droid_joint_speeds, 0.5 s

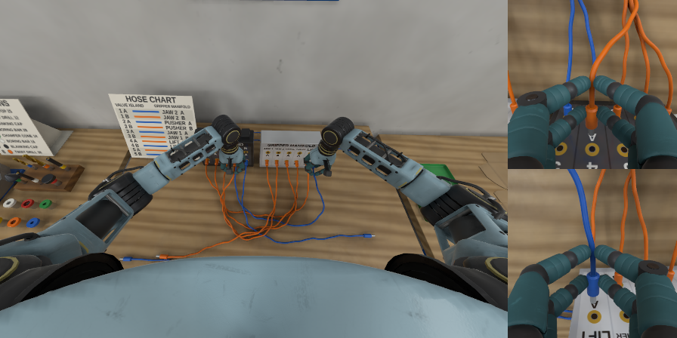R joints 40 47 -56 97 57 -87 -47, 466 -243 985, 1 0 -100, 5 100 0, 2, tips 19 -9 130, 19 10 130, -19 13 131, -19 -11 131. L joints 43 20 -59 87 46 -95 -38, 471 80 985, 0 0 -100, 0 100 0, 2, tips 19 9 130, 19 -9 130, -19 -13 131, -19 11 131. Torso joints 892. Base. Head 0 60. Camera 123 -1 1575, 50 0 -86, 0 -100 0

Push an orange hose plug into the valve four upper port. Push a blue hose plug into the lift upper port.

[0.02, -0.03, 0.00, -0.05, 0.00, 0.00, -0.03, 1.00, 0.000, 0.000, 0.000, 0.000, 0.000, 0.000, 0.000, 0.000, 0.000, 0.000, 0.000, 0.000, 0.03, -0.03, 0.00, -0.07, 0.00, 0.01, -0.05, 1.00, 0.000, 0.000, 0.000, 0.000, 0.000, 0.000, 0.000, 0.000, 0.000, 0.000, 0.000, 0.000, 0.000, 0.000, 0.000, 0.000, 0.00, 0.00]
